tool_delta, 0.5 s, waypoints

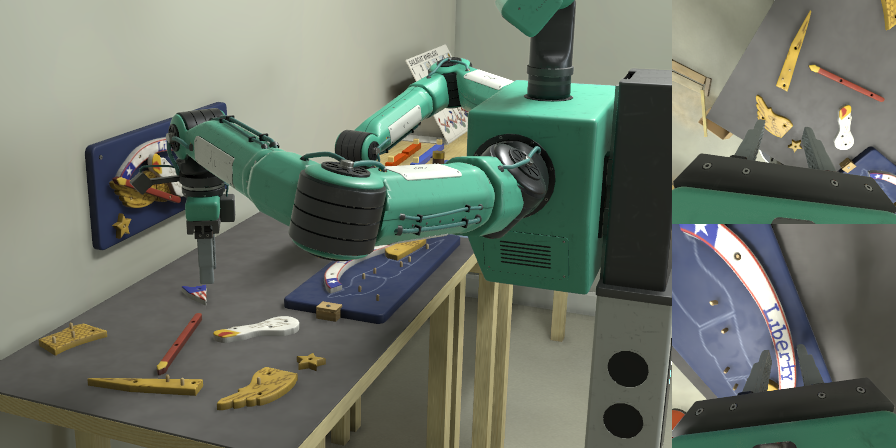R 42 665 1923, 0 100 0, -79 0 62, 36. L -197 515 1383, 1 100 0, -7 0 100, 52. Base. Camera 715, 0 31 95, 100 0 0

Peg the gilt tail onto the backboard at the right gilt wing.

R491520380500500530500 L541493570500501420500 B500499500
